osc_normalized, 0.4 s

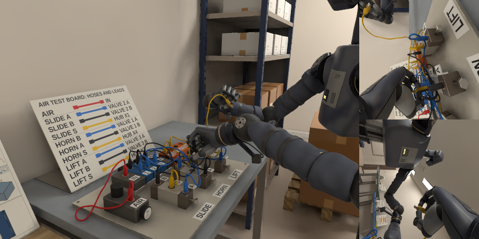R 449 -65 1050, -1 98 -18, -71 11 70, 0, tips 18 36 105, 19 56 107, 7 45 63, -10 43 56, -22 42 51. L 571 197 931, 78 20 -59, -26 97 -1, 0, tips 16 -35 106, 19 -55 109, 6 -45 63, -10 -43 56, -22 -42 51. Base. Camera 448 938 1251, 18 -95 -25, -98 -19 0

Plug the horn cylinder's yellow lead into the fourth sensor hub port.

[-0.042, -0.003, 0.003, 0.198, -0.112, 0.149, 1.00, 0.000, 0.000, 0.000, 0.000, 0.000, 0.000, 0.000, 0.000, 0.000, 0.000, 0.000, 0.000, 0.000, 0.000, 0.000, 0.000, 0.000, 0.000, 0.000, 0.000, 0.000, 1.00, 0.000, 0.000, 0.000, 0.000, 0.000, 0.000, 0.000, 0.000, 0.000, 0.000, 0.000, 0.000, 0.000, 0.000, 0.000, 0.000, 0.000, 0.000]
